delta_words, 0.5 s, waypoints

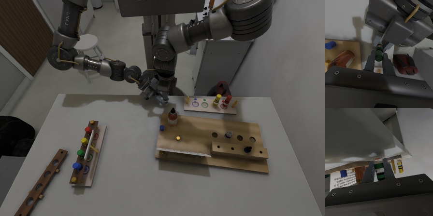R 4 641 457, 75 53 -40, 47 0 88, 23. L 9 584 454, 0 100 0, 28 0 96, 19. Base. Camera 666, -1 84 54, 100 1 0

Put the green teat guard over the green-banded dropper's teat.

R left 1 tipaway 0 close 22 L right 2 down 15 near 1 tipaway 0 close 19 B500500500
